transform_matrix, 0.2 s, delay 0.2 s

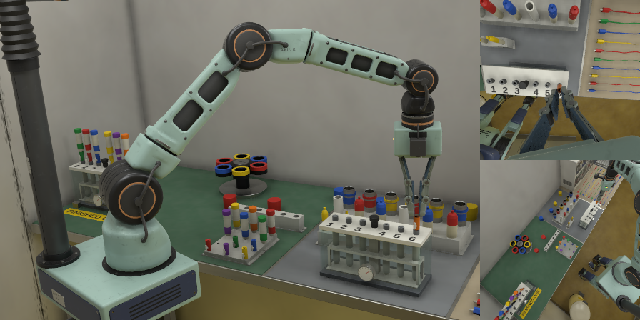R 543 -308 1061, 0 0 -100, 58 -81 0, 9. Base. Camera -589 -1055 1640, 62 72 -32, 74 -67 -7
matrix: 0.813 0.583 0.001 0.543 0.583 -0.813 -0.005 -0.308 -0.002 0.004 -1.000 1.061; gripper: 0.009
base: 0.000 0.000 0.000

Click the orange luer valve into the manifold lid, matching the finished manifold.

matrix: 0.813 0.582 0.000 0.542 0.582 -0.813 -0.005 -0.308 -0.002 0.004 -1.000 1.058; gripper: 0.020
